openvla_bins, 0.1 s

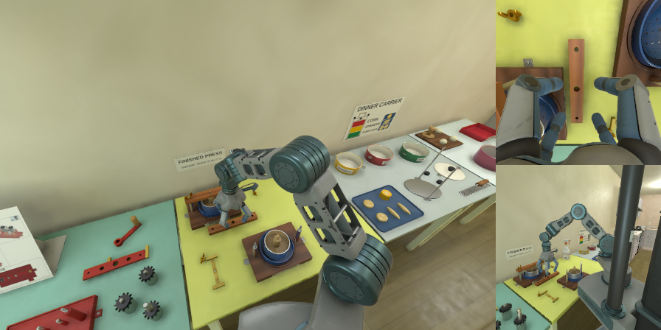R -63 204 828, 0 74 68, -41 62 -67, 81, tips 0 -50 157, 50 0 158, 0 50 157, -47 0 157. Base. Camera 1521, 0 -74 -68

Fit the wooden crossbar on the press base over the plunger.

129 135 133 128 128 128 116 128 131 128 126 128 128 128 126 128 131 128 128 128 128 128
